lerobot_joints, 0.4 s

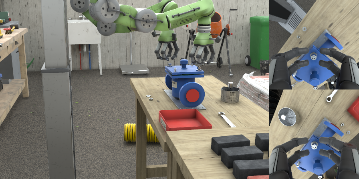R joints -16 2 59 42 132 131 -69, 541 -66 988, 0 0 -100, -80 -60 0, 26, tips 18 -21 131, 18 20 131, -18 21 130, -18 -21 130. L joints -21 -27 63 77 120 148 1, 408 75 987, 0 0 -100, 76 65 0, 25, tips 18 21 131, 18 -21 130, -18 -21 130, -18 21 130. Torso joints 830. Base. Camera 0 -1634 1315, 14 95 -26, 99 -14 -1
{"right_j1.pos": -15.8, "right_j2.pos": 2.4, "right_j3.pos": 59.5, "right_j4.pos": 42.3, "right_j5.pos": 132.4, "right_j6.pos": 131.2, "right_j7.pos": -68.6, "right_grip.pos": 20, "right_thumb_x.pos": 18.3, "right_thumb_y.pos": -21.2, "right_thumb_z.pos": 130.8, "right_index_x.pos": 18.4, "right_index_y.pos": 20.4, "right_index_z.pos": 130.7, "right_middle_x.pos": -18.4, "right_middle_y.pos": 20.6, "right_middle_z.pos": 130.3, "right_ring_x.pos": -18.4, "right_ring_y.pos": -20.6, "right_ring_z.pos": 130.4, "left_j1.pos": -20.5, "left_j2.pos": -27.0, "left_j3.pos": 63.4, "left_j4.pos": 76.7, "left_j5.pos": 119.6, "left_j6.pos": 148.4, "left_j7.pos": 0.6, "left_grip.pos": 20, "left_thumb_x.pos": 18.4, "left_thumb_y.pos": 20.6, "left_thumb_z.pos": 131.0, "left_index_x.pos": 18.4, "left_index_y.pos": -20.6, "left_index_z.pos": 130.4, "left_middle_x.pos": -18.4, "left_middle_y.pos": -20.8, "left_middle_z.pos": 130.2, "left_ring_x.pos": -18.4, "left_ring_y.pos": 20.7, "left_ring_z.pos": 130.5, "t1.pos": 829.8, "forward.pos": 0.0, "left.pos": 0.0, "turn_left.pos": 0.0}

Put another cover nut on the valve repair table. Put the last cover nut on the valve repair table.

{"right_j1.pos": -15.7, "right_j2.pos": 2.8, "right_j3.pos": 56.0, "right_j4.pos": 44.3, "right_j5.pos": 133.4, "right_j6.pos": 129.6, "right_j7.pos": -59.5, "right_grip.pos": 20, "right_thumb_x.pos": 18.3, "right_thumb_y.pos": -20.8, "right_thumb_z.pos": 131.2, "right_index_x.pos": 18.4, "right_index_y.pos": 20.7, "right_index_z.pos": 130.8, "right_middle_x.pos": -18.4, "right_middle_y.pos": 21.5, "right_middle_z.pos": 130.9, "right_ring_x.pos": -18.4, "right_ring_y.pos": -20.5, "right_ring_z.pos": 131.0, "left_j1.pos": -20.2, "left_j2.pos": -26.2, "left_j3.pos": 61.1, "left_j4.pos": 76.5, "left_j5.pos": 122.3, "left_j6.pos": 145.0, "left_j7.pos": -2.7, "left_grip.pos": 20, "left_thumb_x.pos": 18.4, "left_thumb_y.pos": 20.7, "left_thumb_z.pos": 131.1, "left_index_x.pos": 18.4, "left_index_y.pos": -21.5, "left_index_z.pos": 130.9, "left_middle_x.pos": -18.4, "left_middle_y.pos": -20.6, "left_middle_z.pos": 130.8, "left_ring_x.pos": -18.4, "left_ring_y.pos": 20.5, "left_ring_z.pos": 131.0, "t1.pos": 829.8, "forward.pos": -0.2, "left.pos": 0.1, "turn_left.pos": 0.0}
